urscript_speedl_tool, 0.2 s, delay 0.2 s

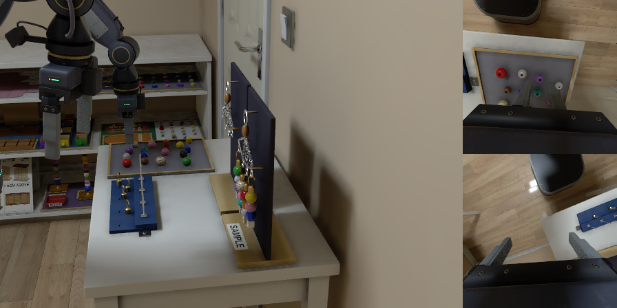R -251 327 856, -12 99 0, 14 2 99, 110. L -263 546 1435, 0 100 0, -16 0 99, 30. Base. Camera 594, 0 38 92, 100 0 0

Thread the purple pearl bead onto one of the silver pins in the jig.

speedl(in_tool([0.000, 0.000, 0.000, 0.00, 0.00, 0.00]), a=5) # right
rq_move(0) # right
speedl(in_tool([-0.001, 0.000, 0.002, 0.00, 0.00, 0.00]), a=5) # left
rq_move(185) # left
set_base([0.000, 0.000, 0.00])
